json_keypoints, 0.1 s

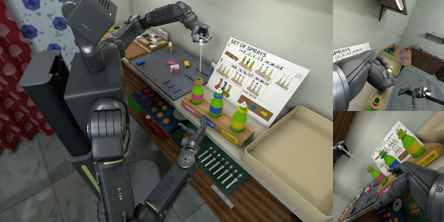R 375 -72 937, -14 99 0, 99 14 0, 81, tips 13 -10 103, 18 89 104, 3 90 105, -11 90 102, -24 88 86. L 467 122 1187, -30 -82 -49, -92 38 -6, 2, tips 15 -28 90, 16 -48 91, 5 -38 53, -8 -35 48, -18 -34 43. Base. Camera 181 -604 1569, 12 69 -71, 98 -21 -4
{"right": {"points": [392.1, -190.7, 936.4, 325.4, -79.0, 936.7, 425.0, -64.8, 936.6], "thumb": [12.6, -10.4, 103.3], "index": [17.7, 89.0, 104.3], "middle": [3.3, 89.6, 105.3], "ring": [-10.5, 89.9, 102.2], "little": [-23.6, 87.9, 85.7]}, "left": {"points": [502.9, 220.0, 1245.6, 456.1, 125.9, 1186.7, 476.9, 117.5, 1187.9], "thumb": [14.9, -27.5, 89.8], "index": [15.7, -47.5, 91.4], "middle": [5.5, -37.5, 53.1], "ring": [-8.3, -35.1, 47.6], "little": [-18.0, -34.1, 43.1]}, "base": [0.0, 0.0, 0.000]}

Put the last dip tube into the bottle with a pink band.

{"right": {"points": [392.1, -190.6, 936.6, 325.3, -78.9, 936.8, 424.9, -64.7, 936.6], "thumb": [12.5, -10.3, 103.3], "index": [17.8, 89.0, 104.3]}, "left": {"points": [502.5, 209.6, 1235.4, 455.2, 111.2, 1184.5, 474.0, 104.2, 1184.6], "thumb": [14.9, -31.7, 88.1], "index": [15.7, -43.0, 89.2], "middle": [5.5, -37.6, 53.1], "ring": [-8.8, -34.6, 48.1], "little": [-17.7, -34.1, 43.0]}}
